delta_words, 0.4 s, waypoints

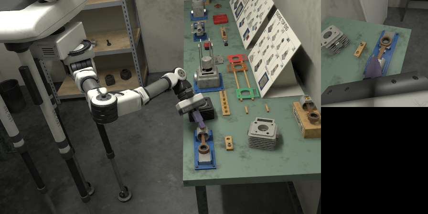R 45 837 1030, 35 70 -62, -87 0 -49, 0. Base. Camera 912, -8 57 82, 99 15 0

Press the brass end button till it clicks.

R up 11 tipaway 0 open 1 B500500500
